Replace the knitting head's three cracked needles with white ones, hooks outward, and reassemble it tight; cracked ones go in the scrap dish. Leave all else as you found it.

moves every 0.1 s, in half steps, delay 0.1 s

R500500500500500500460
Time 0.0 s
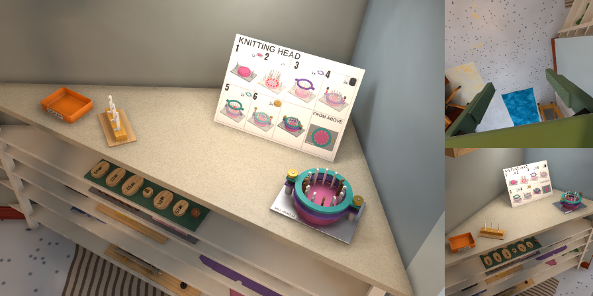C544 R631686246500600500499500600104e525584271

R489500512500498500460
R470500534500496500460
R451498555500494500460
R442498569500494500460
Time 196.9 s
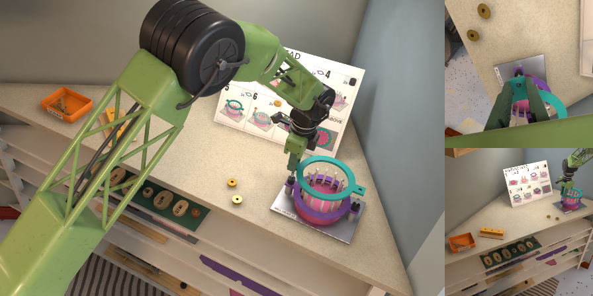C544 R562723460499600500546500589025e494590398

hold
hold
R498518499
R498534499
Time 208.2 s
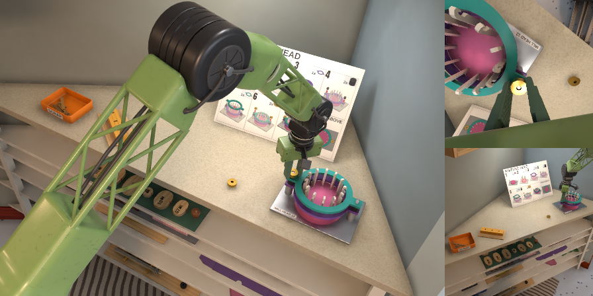C544 R562732460500600500402500478026e497594400

R501504498500582500500
R501504498500584500500
R501504498500584500500
R501504498500584500500
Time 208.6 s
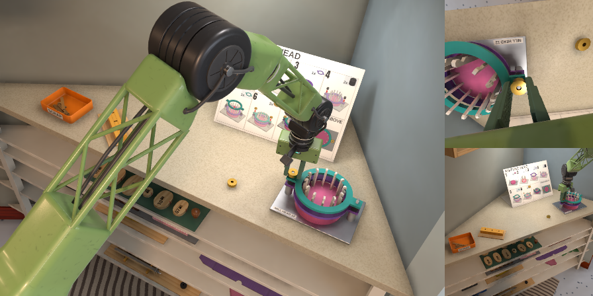C544 R562732460500600500408500539026e497594400

R501504498500584500500
R501504498500584500500
R501504498500582500500
R501504498500582500500
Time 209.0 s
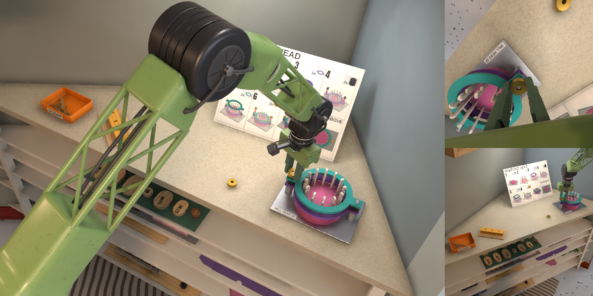C544 R562732460500600500447500585026e497594400

R501504498500584500500
R501504498500584500500
R501504498500584500500
R500504500500584500500
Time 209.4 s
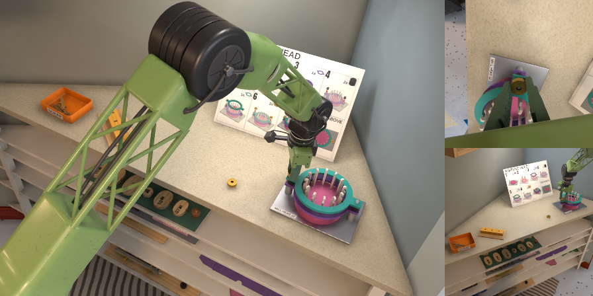C544 R562732460500600500506500600026e497594400

R500504500500584500500
R500504500500582500500
R501504498500582500500
R501504498500584500500
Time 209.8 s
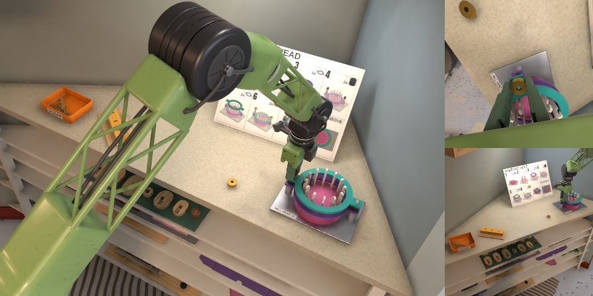C544 R562732460500600500563500578026e497594400

R500504500500584500500
R500504500500584500500
R500504500500584500500
R500504500500584500500
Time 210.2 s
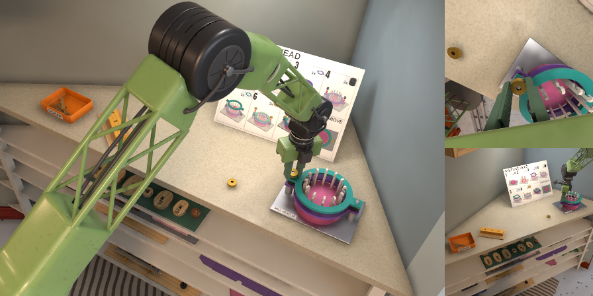C544 R562732460500600500596500526026e497594400

R500504500500582500500
R500504500500582500500
R501504498500584500500
R503504499500574500500
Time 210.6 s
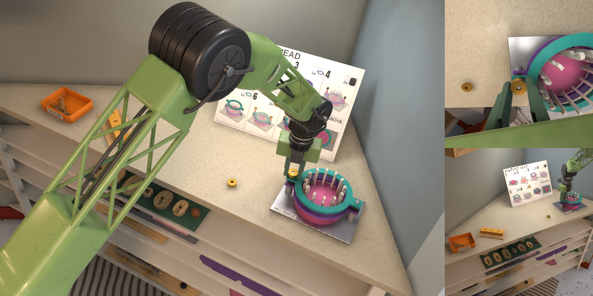C544 R562732460500600500594500466026e497594400

R502504501500542500500
R500504500500514500500
hold
hold
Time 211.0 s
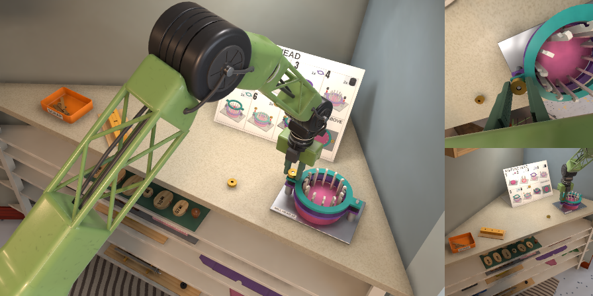C544 R562732460500600500582500442026e497594400

R502504501500500500510
R502504501500500500508
hold
hold
R498498499500490500500
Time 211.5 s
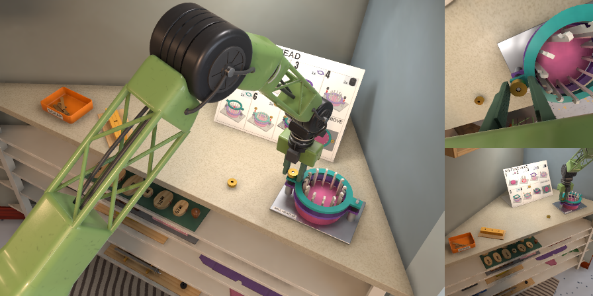C544 R562732460500600500582500442034e497595400

R498500499500460500500
R501500498500434500500
R501500498500422500500
R500500500500420500500
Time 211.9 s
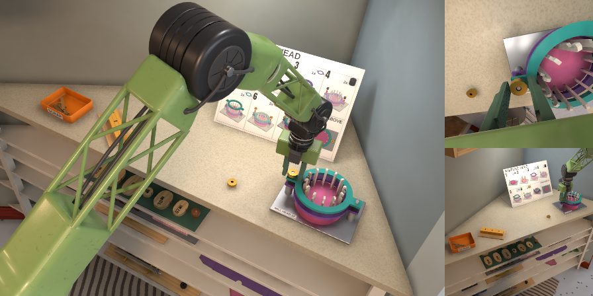C544 R562732460500600500594500467034e497594400

R499500502500420500500
R500500500500420500500
R500500500500420500500
R500498500500420500500
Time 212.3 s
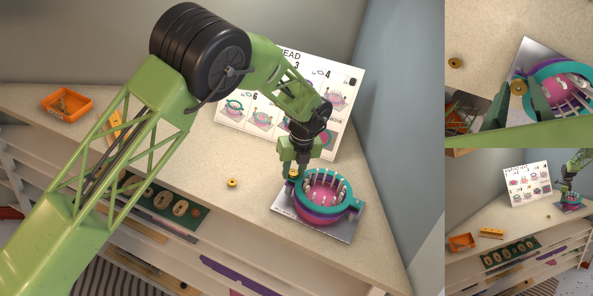C544 R562732460500600500596500526034e497594400

R500500500500420500500
R500500500500420500500
R500500500500420500500
R500500500500420500500
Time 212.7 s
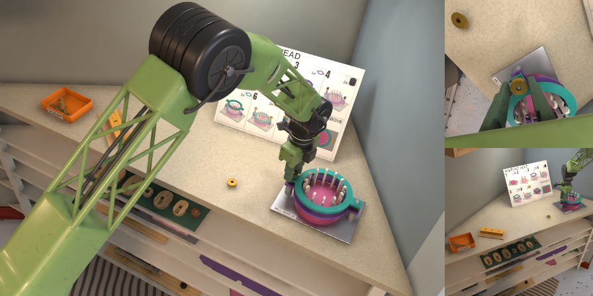C544 R562732460500600500564500577034e497594400

R500500500500420500500
R500500500500420500500
R500500500499422502500
R500500500499422502500
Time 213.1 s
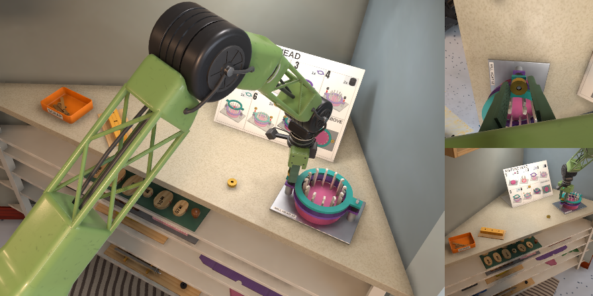C544 R562732460500600500509500600034e497594400

R500500500500420500500
R500498500500420500500
R500500500500420500500
R500502500500420500500
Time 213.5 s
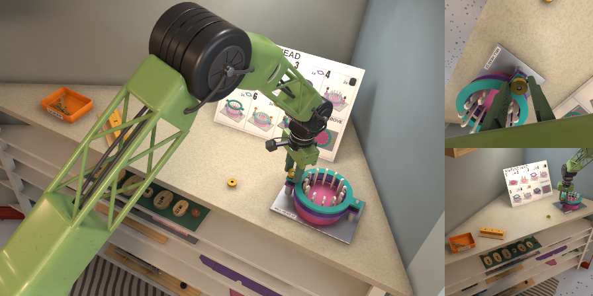C544 R562732460500600500452500588034e497594400

R500500500500420500500
R500498500500420500500
R500500500500420500500
R500500500500420500500
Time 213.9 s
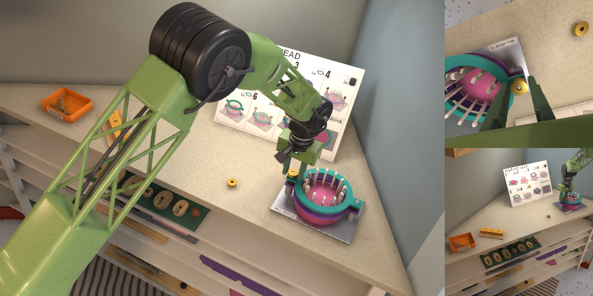C544 R562732460500600500410500544034e497594400

R500500500500420500500
R500500500500420500500
R500498500500420500500
R500500500500420500500
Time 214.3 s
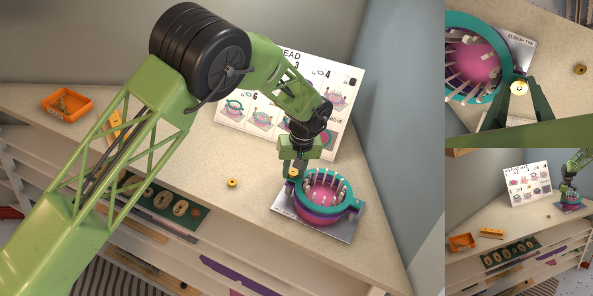C544 R562732460500600500401500485034e497594400

R500500500500420500500
R500500500500420500500
R500500500500420500500
R500500500500422500500
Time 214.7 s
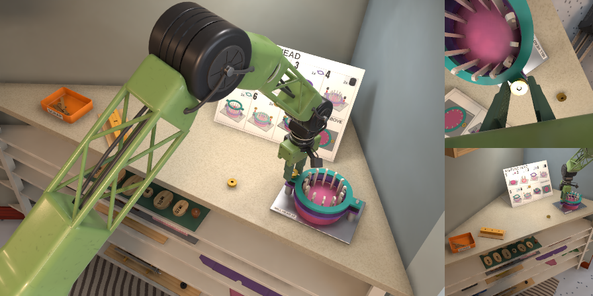C544 R562732460500600500427500432034e497594400

R500500500500422500500
R500500500500420500500
R500500500500420500500
R500500500500422500481
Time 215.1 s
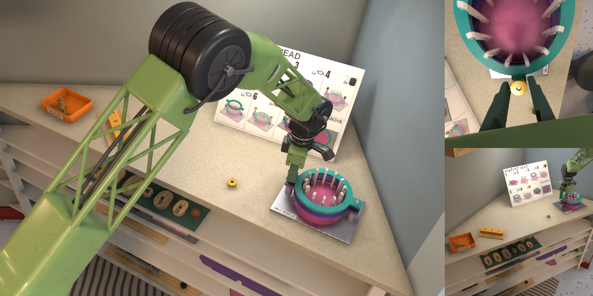C544 R562732460500600500478500402034e497594400

R500498500500446500500
hold
hold
hold
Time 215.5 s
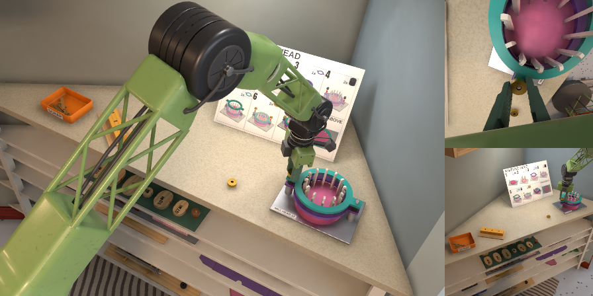C544 R562732460500600500517500401026e497594400

hold
R500500500500500500500
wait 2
R501500498500534500500
R501500498500568500500
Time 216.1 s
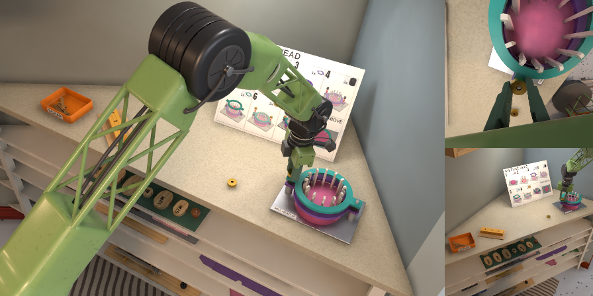C544 R562732460500600500514500401026e497594400

R500500500500580500500
R500500500500580500500
R500500500500580500500
R500500500500580500500
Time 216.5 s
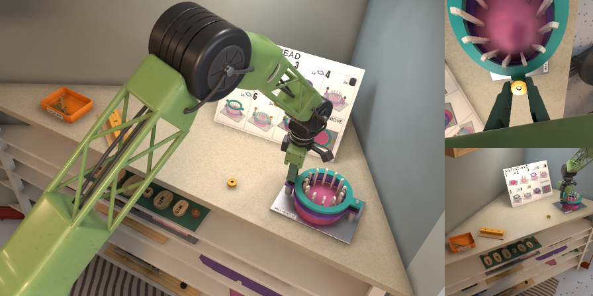C544 R562732460500600500456500410026e497594400

R500500500500580500500
R500500500500580500500
R500500500500580500500
R500500500500580500500
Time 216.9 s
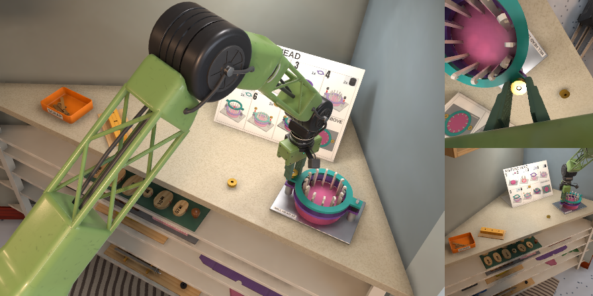C544 R562732460500600500413500451026e497594400

R500500500500580500500
R500500500500580500500
R502500501500580500500
R502500501500580500500
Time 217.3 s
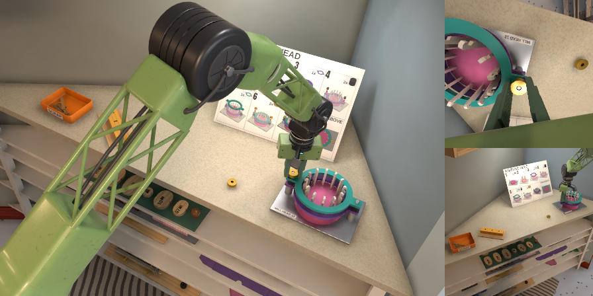C544 R562732460500600500400500509026e497594400

R502500501500580500500
R502500501500580500500
R502500501500580500500
R503500499500580500500
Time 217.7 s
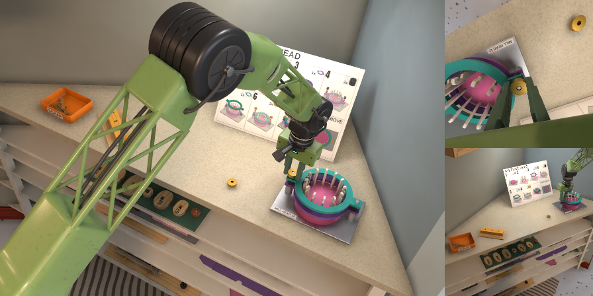C544 R561732460500600500423500564026e497594400

R503500499500580500500
R502500501500580500500
R502500501498580499500
R503500499500580500500
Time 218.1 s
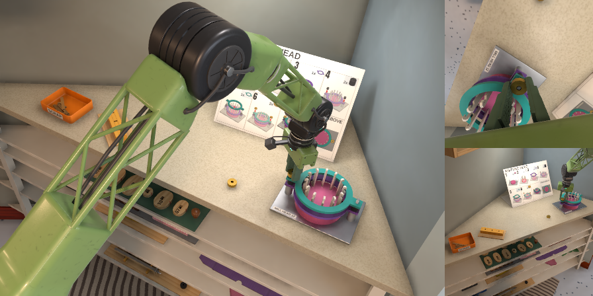C544 R561732460500600500473500596026e497594400

R503500499500580500500
R503500499498580499500
R503500499500580500500
R503500499500580500500
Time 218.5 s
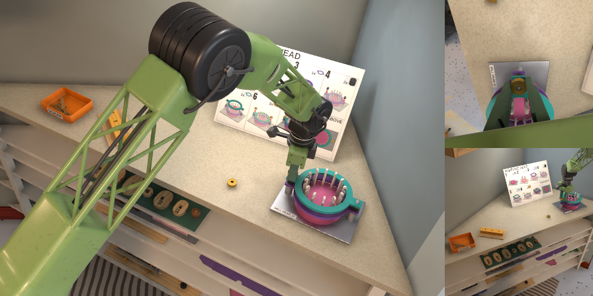C544 R561732460500600500533500594026e497594400

R503500499500580500500
R501500498500580500500
R501500498500580500500
R501500498500580500500
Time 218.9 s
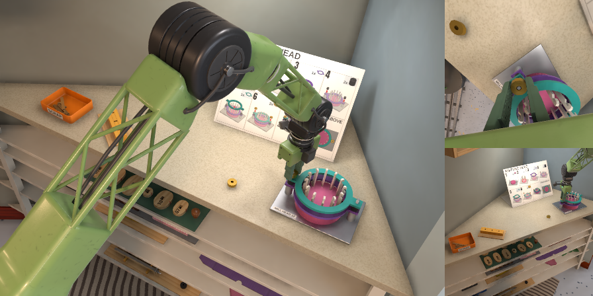C544 R561732460500600500581500559026e497594400

R501500498500580500500
R501500498499580502500
R501500498499580502500
R501500498500580500500
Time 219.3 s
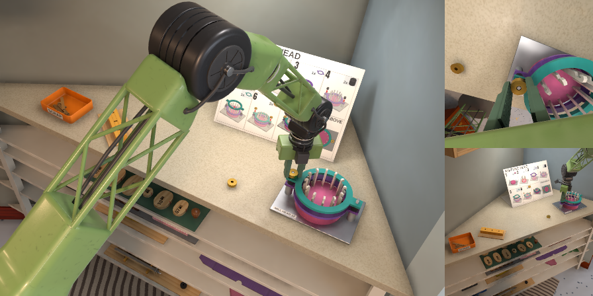C544 R562732460500600500600500503026e497594400

R501500498500580500500
R501500498500578500500
R501500498500558500500
R501500498500528500500
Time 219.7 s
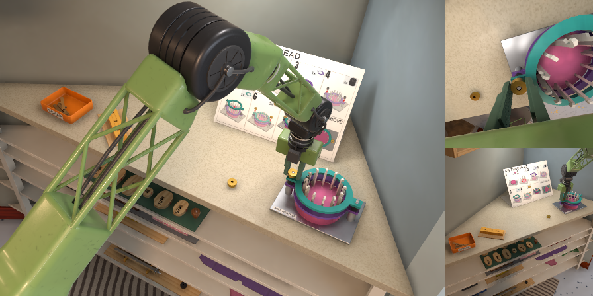C544 R562732460500600500585500448026e497594400

hold
hold
R501500498500498500510
R501500498500498500508
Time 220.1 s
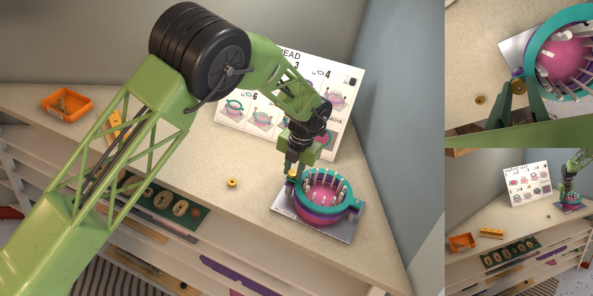C544 R562732460500600500581500442026e497594400

hold
hold
R500500500500492500500
R500500500500462500500
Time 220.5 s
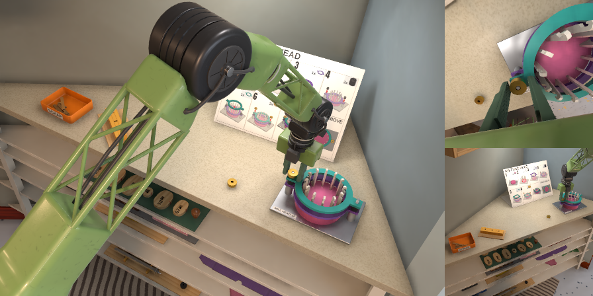C544 R562732460500600500582500443034e497594400

R500500500500434500500
R500500500500422500500
R500500500500418500500
R500500500500418500500
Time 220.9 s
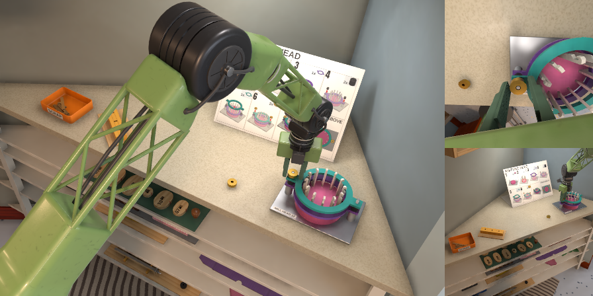C544 R562732460500600500599500488034e497594400

R500500500499420502500
R500500500499420502500
R500500500500418500500
R500498500500418500500
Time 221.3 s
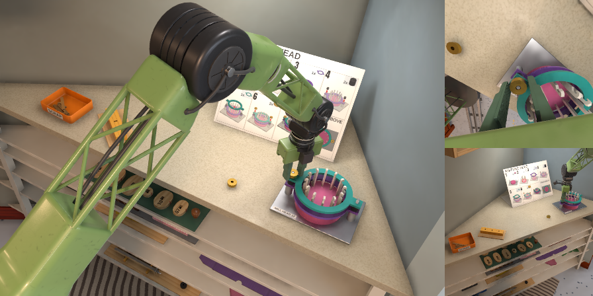C544 R562732460500600500588500547034e497594400

R500500500500420500500
R500502500500420500500
R500500500500420500500
R500498500500418500500
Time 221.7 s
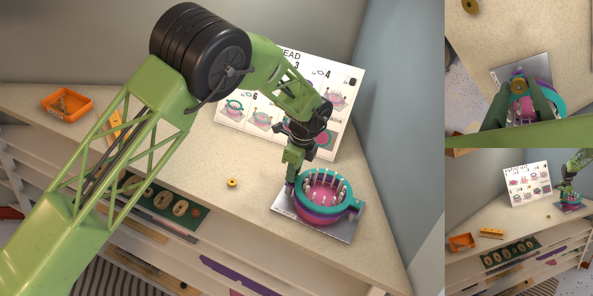C544 R562732460500600500545500589034e497594400

R500500500500418500500
R500500500500420500500
R500500500500420500500
R500500500500420500500
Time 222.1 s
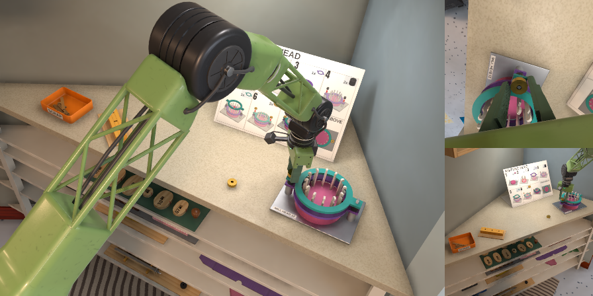C544 R562732460500600500486500599034e497594400

R500500500500418500500
R500500500500418500500
R500500500500420500500
R500500500499420502500
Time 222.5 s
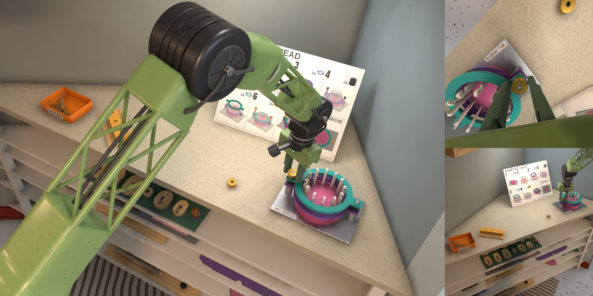C544 R562732460500600500431500573034e497594400

R500500500499420502500
R500500500500418500500
R500500500500418500500
R500500500500420500500
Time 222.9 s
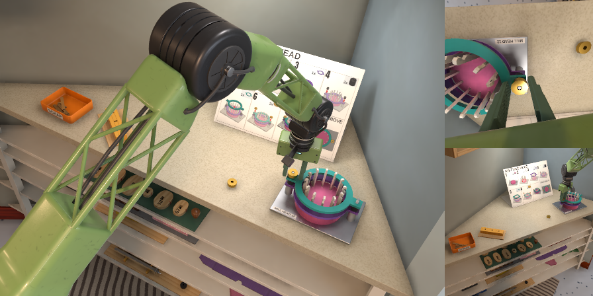C544 R562732460500600500402500520034e497594400

R500500500500420500500
R500500500500420500500
R500500500500418500500
R500500500500418500500
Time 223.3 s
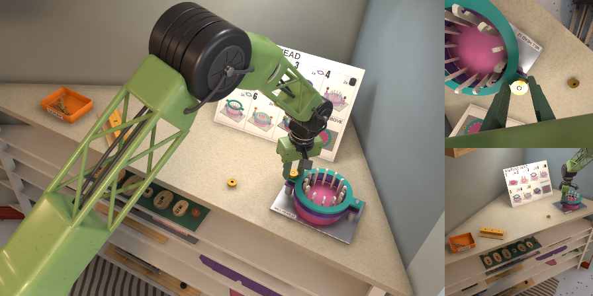C544 R562732460500600500408500460034e497594400

R500498500500420500500
R500502500500432500481
R500502500500462500500
hold
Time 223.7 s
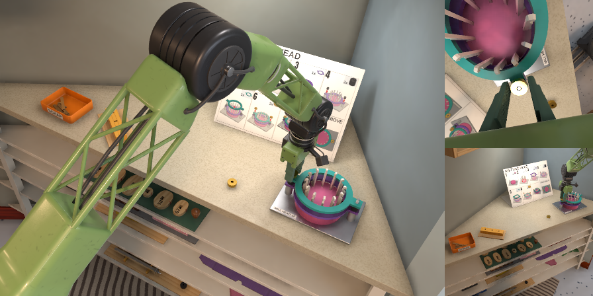C544 R562732460500600500441500419031e497594400

hold
hold
hold
R500500500500514500500
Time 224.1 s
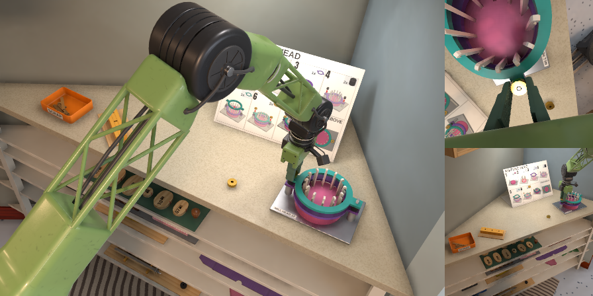C544 R562732460500600500443500418026e497594400

R500500500500544500500
R500500500500570500500
R500500500500580500500
R500500500500582500500
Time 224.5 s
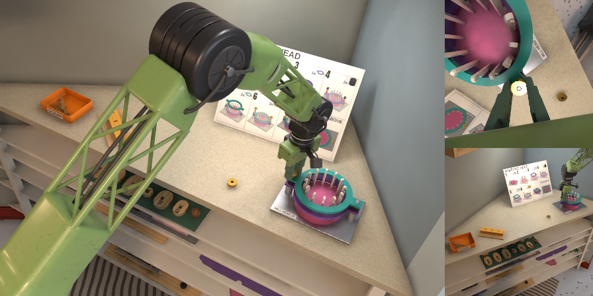C544 R562732460500600500417500445026e497594400

R500500500500582500500
R502500501500580500500
R502500501500580500500
R502500501500582500500
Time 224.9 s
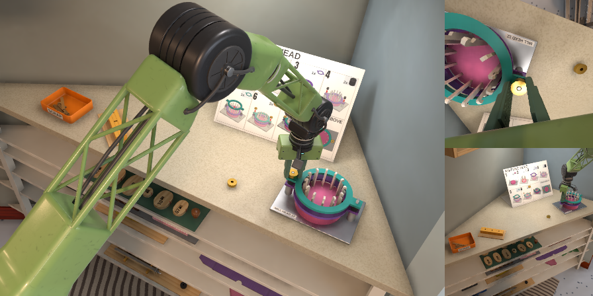C544 R561732460500600500400500502026e497594400

R502500501500582500500
R502500501500580500500
R502500501500580500500
R502500501500582500500
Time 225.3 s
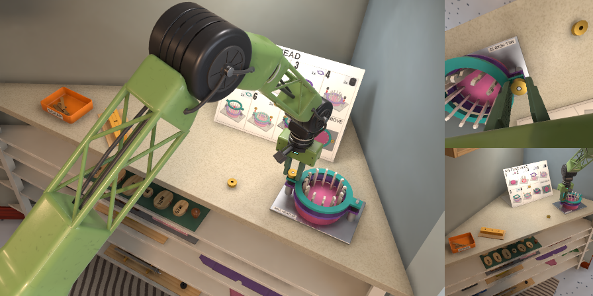C544 R561732460500600500420500559026e497594400

R502500501500582500500
R502500501500580500500
R504500500498580499500
R504500500498582499500
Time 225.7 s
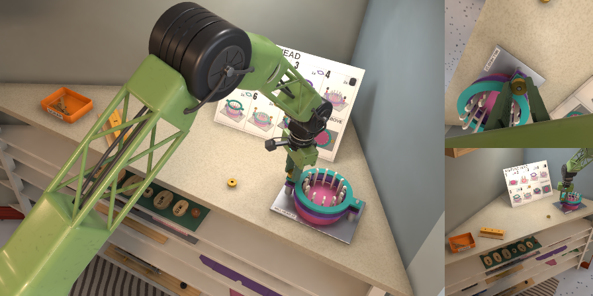C544 R561732460500600500468500595026e497594400

R503500499500582500500
R503500499498580499500
R503500499498580499500
R503500499498582499500
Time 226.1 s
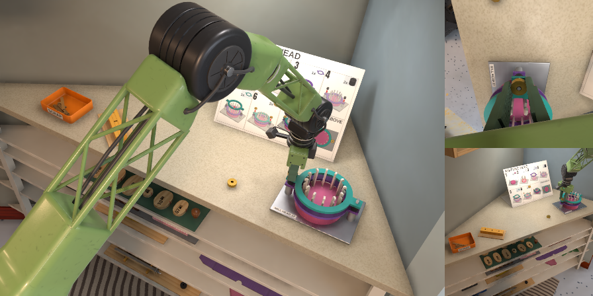C544 R561732460500600500528500596026e497594400

R503500499498582499500
R503500499498582499500
R504500497498580499500
R504500497498580499500
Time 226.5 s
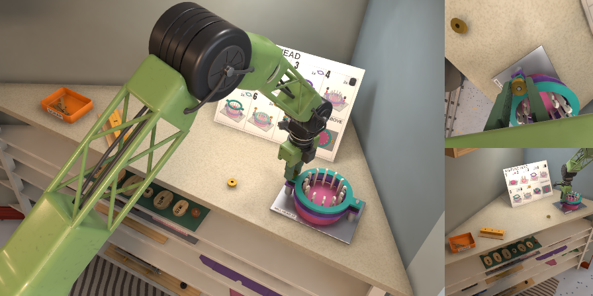C544 R561732460500600500579500562026e497594400

R504500497498582499500
R501500498498582499500
R501500498498580499500
R502500496500580500500
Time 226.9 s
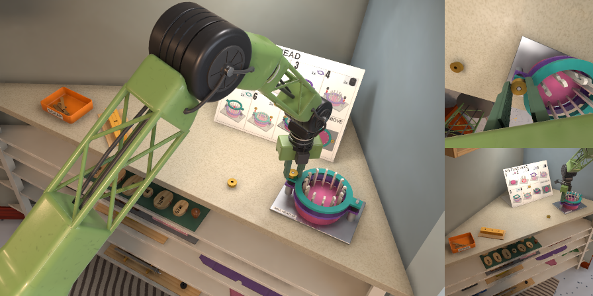C544 R561732461500600500600500505026e497594400

R502500496500582500500
R502500496497582501500
R501500498499562502500
R501500498500530500500
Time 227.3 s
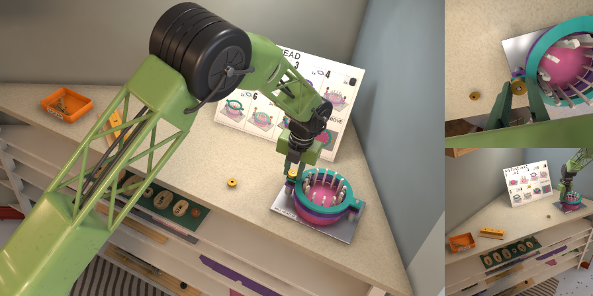C544 R562732460500600500586500448026e497594400

hold
hold
R501500498500500500510
R501500498500500500508
